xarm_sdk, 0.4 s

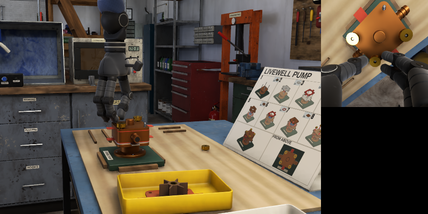R 543 68 136, 0 0 -100, -84 -55 0, 27, tips 0 -25 176, 15 24 177, -15 25 177. Base. Camera 152 -927 331, 47 87 -16, 88 -47 1
arm.set_servo_cartesian([543.0, 68.0, 136.0, 180.0, -0.1, -56.7])
arm.set_gripper_position(152)
arm.move_thumb(0.0, -25.5, 176.4)
arm.move_index(15.2, 24.0, 177.5)
arm.move_middle(-15.2, 24.5, 177.5)
base.move(0.0, 0.0, 0.0)

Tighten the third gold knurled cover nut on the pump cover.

arm.set_servo_cartesian([541.9, 69.1, 135.6, 179.9, -0.1, -12.5])
arm.set_gripper_position(151)
arm.move_thumb(0.0, -25.4, 176.3)
arm.move_index(15.2, 24.2, 177.4)
arm.move_middle(-15.2, 25.0, 177.4)
